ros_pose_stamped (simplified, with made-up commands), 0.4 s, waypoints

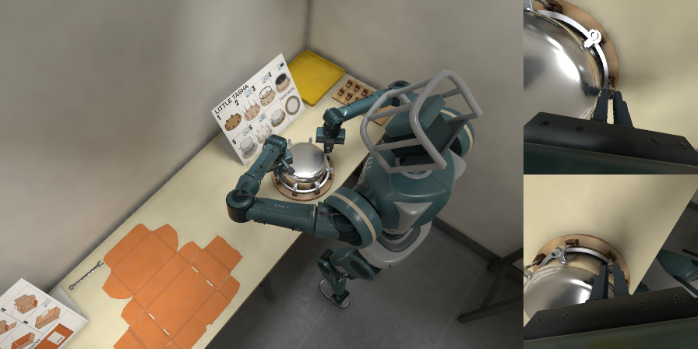R 375 -73 102, 0 -1 -100, -74 -67 1, 10. L 432 158 102, 0 0 -100, 32 95 0, 10. Base. Camera -118 605 1381, 40 -27 -88, -65 -76 -6
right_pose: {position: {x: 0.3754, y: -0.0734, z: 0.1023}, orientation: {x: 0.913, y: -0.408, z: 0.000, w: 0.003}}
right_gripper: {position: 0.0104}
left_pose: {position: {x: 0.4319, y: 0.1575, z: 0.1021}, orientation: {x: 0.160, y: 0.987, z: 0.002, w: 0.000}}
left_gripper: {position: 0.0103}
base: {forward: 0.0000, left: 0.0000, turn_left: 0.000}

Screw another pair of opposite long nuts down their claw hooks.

right_pose: {position: {x: 0.3754, y: -0.0726, z: 0.1021}, orientation: {x: 0.746, y: -0.666, z: 0.001, w: 0.003}}
right_gripper: {position: 0.0254}
left_pose: {position: {x: 0.4318, y: 0.1569, z: 0.1021}, orientation: {x: 0.452, y: 0.892, z: 0.003, w: 0.001}}
left_gripper: {position: 0.0253}
base: {forward: 0.0000, left: 0.0001, turn_left: 0.000}
